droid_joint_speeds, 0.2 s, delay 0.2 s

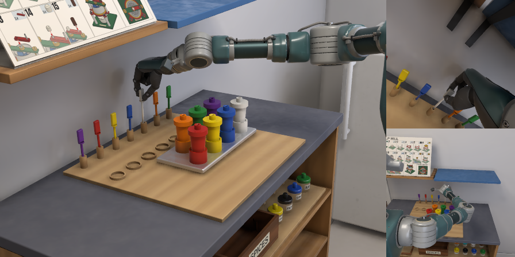R joints 69 36 -71 67 29 -41 51, 797 -202 125, 40 -1 -92, 92 -3 40, 0, tips 15 37 124, 17 56 125, 6 44 68, -10 40 60, -21 39 54. Torso joints 691. Base. Camera -54 961 613, 47 -79 -38, -86 -50 -2

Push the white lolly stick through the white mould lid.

[-0.09, 0.20, 0.05, 0.40, -0.10, -0.17, 0.14, 1.00, 0.000, 0.000, 0.000, 0.000, 0.000, 0.000, 0.000, 0.001, -0.012, 0.001, 0.003, -0.006, -0.002, 0.005, -0.008, 0.000, 0.000, 0.000, 0.00]
